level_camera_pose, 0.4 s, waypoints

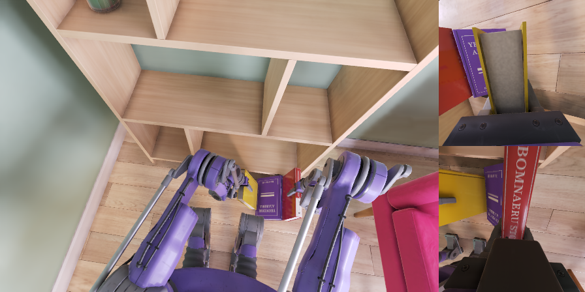R 363 1045 241, -12 99 -3, 98 12 -14, 32. L 147 1122 286, 40 91 -12, -90 42 12, 32. Head 8 64. Camera 1269, 0 90 44, 100 0 0
R591761310488599497598512486032 L537781322540591488410542512032 E500500

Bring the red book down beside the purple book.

R582756312484599498598516485000 L538781321537592488408538512000
